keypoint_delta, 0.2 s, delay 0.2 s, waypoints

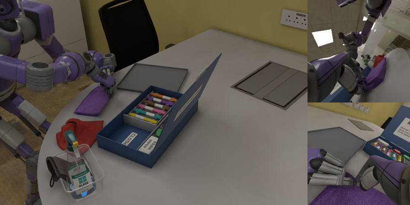R -256 816 1312, -5 97 22, 98 9 -18, 0, tips 16 39 123, 17 55 125, 7 45 63, -10 43 56. L -275 807 1360, 19 56 -81, 15 80 58, 29, tips 15 -16 125, 15 -77 126, 7 -44 74, -10 -40 66. Base. Camera 847, -2 56 83, 100 4 0

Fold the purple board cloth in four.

R503507499500501501500501501t504536480i507466479m500500500r500499500 L496499499499498497501506502t500499500i500501500m499500500r500500500 B499500500
